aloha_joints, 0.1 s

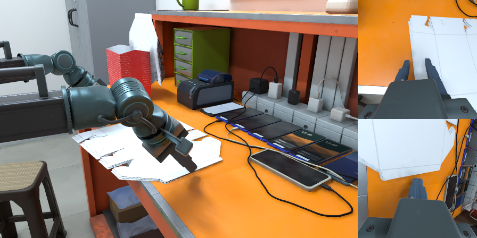R joints -40 201 237 17 -54 -105, 760 505 30, 29 56 -78, 54 57 61, 0. L joints 59 64 97 16 -52 -8, 459 753 35, 51 42 -76, 78 -60 19, 34. Torso joints 487. Camera 909 -61 366, -28 89 -36, 96 29 -1
[1.034, 0.064, 0.097, 0.286, -0.905, -0.147, 0.42, -0.702, 0.201, 0.237, 0.298, -0.947, -1.838, 0.00, 0.487]

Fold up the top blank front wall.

[1.034, 0.064, 0.097, 0.285, -0.905, -0.147, 0.42, -0.708, 0.206, 0.238, 0.284, -0.964, -1.824, 0.00, 0.487]
